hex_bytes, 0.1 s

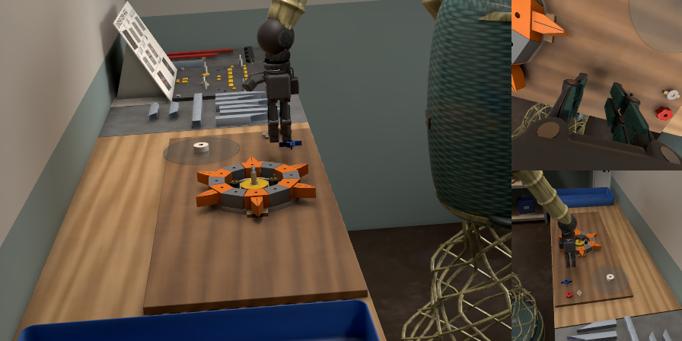R 20 617 1842, -1 100 -2, -5 2 100, 42. Camera 704, -2 36 93, 100 6 0

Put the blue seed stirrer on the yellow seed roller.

7A99058407F27F97FF9FF
